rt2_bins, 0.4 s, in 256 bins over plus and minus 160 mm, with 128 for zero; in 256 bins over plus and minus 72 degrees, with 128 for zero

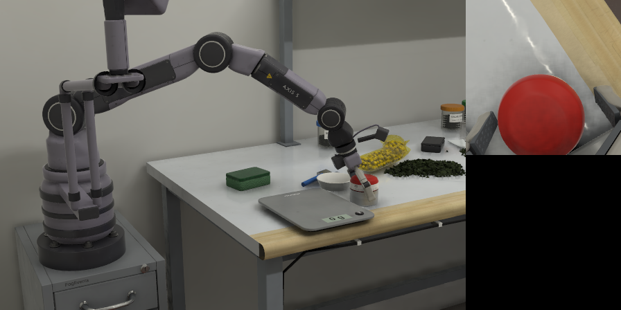R 564 -341 772, 36 -13 -92, -33 -94 0, 92. Camera -296 -1486 1240, 41 87 -26, 90 -43 -3

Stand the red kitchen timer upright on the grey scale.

0 128 128 128 128 128 128 129
